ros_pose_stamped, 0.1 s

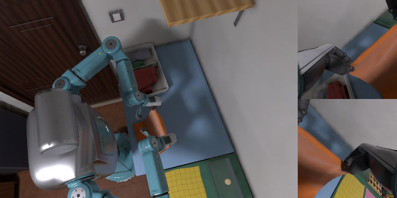R 436 -130 1072, -4 0 -100, 100 1 -4, 2, tips 13 34 125, 20 50 125, 5 52 126. L 435 72 1071, -4 1 -100, -100 0 4, 2, tips 18 -35 125, 25 -51 125, 4 -52 125. Base. Camera 363 -256 2044, 5 37 -93, 95 -32 -7
right_pose: {position: {x: 0.4360, y: -0.1300, z: 1.0717}, orientation: {x: -0.705, y: -0.709, z: 0.012, w: 0.014}}
right_gripper: {position: 0.0018}
right_thumb: {thumb_x: 0.0126, thumb_y: 0.0345, thumb_z: 0.1249}
right_index: {index_x: 0.0198, index_y: 0.0504, index_z: 0.1252}
right_middle: {middle_x: 0.0053, middle_y: 0.0522, middle_z: 0.1262}
left_pose: {position: {x: 0.4348, y: 0.0719, z: 1.0710}, orientation: {x: 0.706, y: -0.707, z: -0.020, w: 0.012}}
left_gripper: {position: 0.0018}
left_thumb: {thumb_x: 0.0180, thumb_y: -0.0347, thumb_z: 0.1251}
left_index: {index_x: 0.0249, index_y: -0.0508, index_z: 0.1251}
left_middle: {middle_x: 0.0039, middle_y: -0.0522, middle_z: 0.1246}
base: {forward: 0.0000, left: 0.0000, turn_left: 0.000}

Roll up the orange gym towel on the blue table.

right_pose: {position: {x: 0.4601, y: -0.1303, z: 1.0492}, orientation: {x: -0.705, y: -0.709, z: 0.000, w: 0.002}}
right_gripper: {position: 0.0000}
right_thumb: {thumb_x: 0.0183, thumb_y: 0.0645, thumb_z: 0.1125}
right_index: {index_x: 0.0195, index_y: 0.0329, index_z: 0.1168}
right_middle: {middle_x: 0.0051, middle_y: 0.0410, middle_z: 0.1201}
left_pose: {position: {x: 0.4587, y: 0.0715, z: 1.0482}, orientation: {x: 0.707, y: -0.708, z: -0.004, w: 0.002}}
left_gripper: {position: 0.0000}
left_thumb: {thumb_x: 0.0181, thumb_y: -0.0645, thumb_z: 0.1122}
left_index: {index_x: 0.0191, index_y: -0.0360, index_z: 0.1180}
left_middle: {middle_x: 0.0047, middle_y: -0.0451, middle_z: 0.1213}
